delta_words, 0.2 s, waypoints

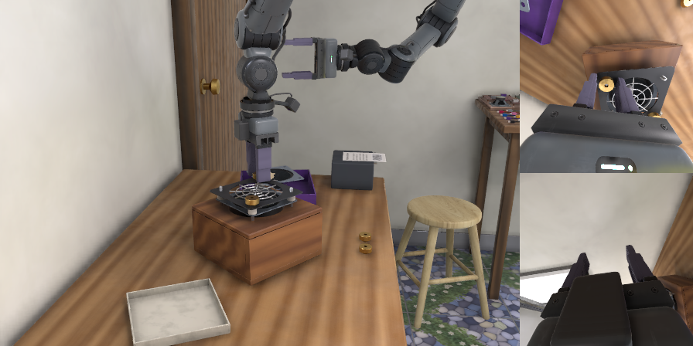R 65 163 1340, -100 0 -7, 0 100 0, 70. L -8 357 1033, 0 100 0, 41 0 -91, 35. Base. Camera 508, -1 33 94, 100 2 0

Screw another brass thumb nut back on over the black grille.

R right 0 L right 2 up 13 near 1 tipaway 0
